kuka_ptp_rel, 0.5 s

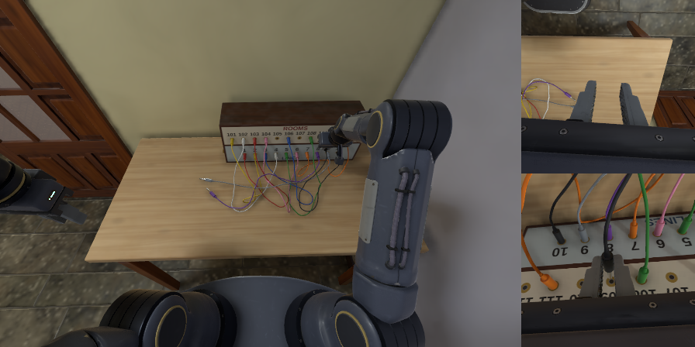R joints -13 47 -31 82 18 23 -24, 658 -265 165, 50 2 -86, -3 100 0, 13. L joints -6 -27 -18 110 -26 86 -16, 237 388 382, 10 -1 -99, 4 100 0, 29. Torso joints 587. Base. Head 0 52. Camera 47 1 773, 61 0 -79, 0 -100 0

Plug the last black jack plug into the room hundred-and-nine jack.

R: PTP_REL {A1 0.30, A2 1.70, A3 -0.17, A4 -3.44, A5 -0.04, A6 1.85, A7 0.83}
R: GRIP(6.3)
